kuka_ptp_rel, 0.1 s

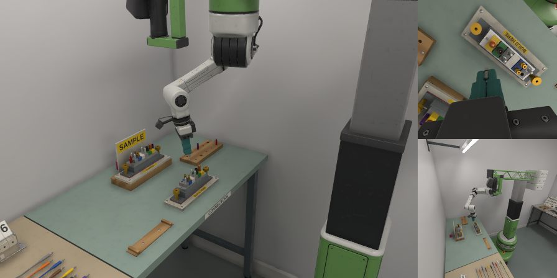R joints 73 82 -126 121 -116 72 8, 580 -100 961, -9 -10 -99, -75 66 0, 6. Torso joints 609. Base. Camera -170 939 1614, 48 -77 -43, -85 -53 -1

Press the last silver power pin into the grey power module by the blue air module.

PTP_REL {A1 -2.20, A2 -2.15, A3 0.34, A4 1.61, A5 -1.44, A6 2.06, A7 5.34}
GRIP(0.4)
